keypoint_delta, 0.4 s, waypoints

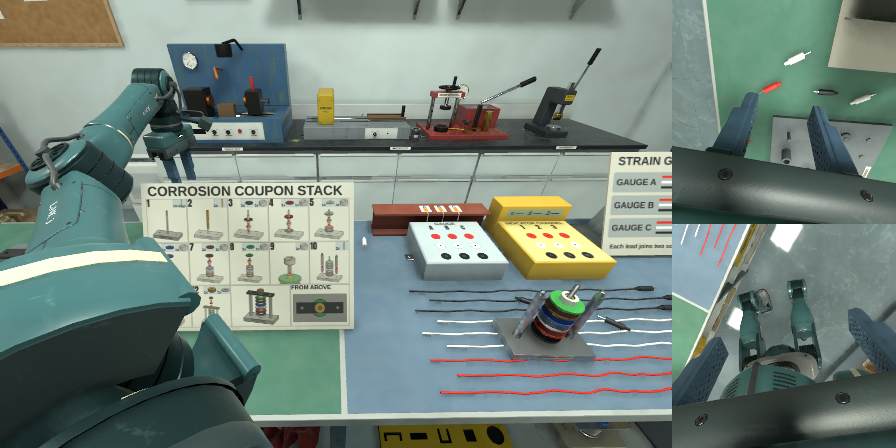R 292 50 55, 0 100 0, 72 0 -69, 110. L -375 286 619, -1 100 -1, -12 -1 -99, 46. Base. Head 44 34. Camera 500, 0 56 83, 100 0 0

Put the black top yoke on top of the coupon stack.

R500500500 L424505449510499498492500499 B500500500
